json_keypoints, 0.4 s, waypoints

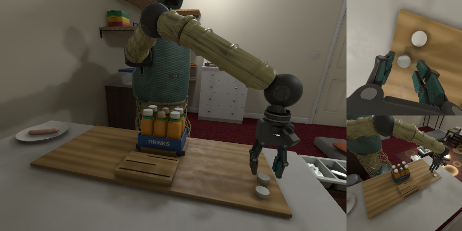R 951 6 64, 0 0 -100, -57 -82 0, 53. Camera 1275 -425 373, -88 35 -32, 36 93 3
{"arm": {"points": [950.3, 6.5, 184.5, 971.5, 36.8, 64.5, 929.9, -23.8, 64.4]}}

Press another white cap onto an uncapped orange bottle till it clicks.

{"arm": {"points": [952.7, 6.0, 157.0, 974.0, 36.2, 37.1, 932.4, -24.3, 37.0]}}
